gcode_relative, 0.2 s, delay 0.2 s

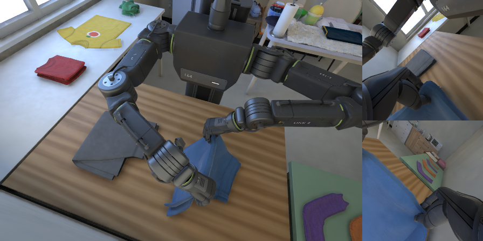R 540 108 176, 0 0 -100, -5 100 0, 2, tips 15 29 104, 18 45 106, 2 42 107, -11 39 103, -24 40 92. L 338 95 176, 1 0 -100, -5 100 0, 3, tips 12 -25 105, 18 -42 105, 3 -41 106, -11 -40 103, -23 -40 92. Base. Camera 710 62 712, -59 -13 -80, -31 95 7

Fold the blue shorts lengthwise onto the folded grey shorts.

T1 G91 G1 X-4.8 Y0.0 Z17.5 A-0.1 B0.0 C0.3 S0.0
T2 G91 G1 X-4.8 Y0.1 Z17.3 A0.0 B-0.1 C0.4 S0.0
